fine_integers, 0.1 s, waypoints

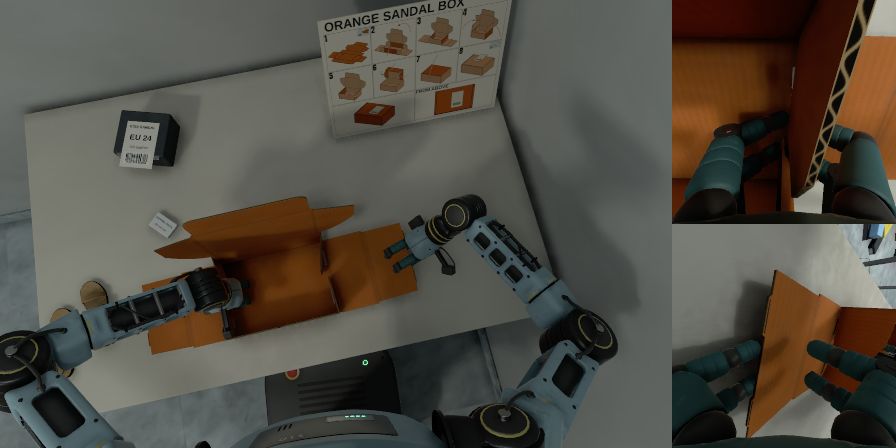R 388 -196 36, -26 55 -79, -29 74 61, 40, tips 19 -28 112, 19 28 112, -19 28 113, -19 -29 113. L 355 191 11, 0 0 -100, -11 99 0, 0, tips 18 14 119, 19 -2 125, -19 -7 122, -19 7 121. Base. Camera 251 -38 1118, 22 -3 -98, -13 -99 0
38824,-19646,3590,5496,-27774,-9397,4033,1855,-2824,11245,1857,2828,11250,-1857,2842,11262,-1857,-2883,11296,35483,19125,1146,-1765,31363,-42,0,1816,1412,11928,1857,-196,12472,-1857,-726,12185,-1857,665,12126,0,0,0

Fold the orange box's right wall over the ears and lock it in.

39186,-18337,4799,3968,-28533,-9904,4047,1845,-2866,11306,1857,2872,11258,-1857,2892,11270,-1857,-2906,11252,35417,19258,667,-1733,31373,-25,0,1815,1255,11955,1857,-112,12536,-1857,354,11567,-1857,-342,11577,-19,18,2
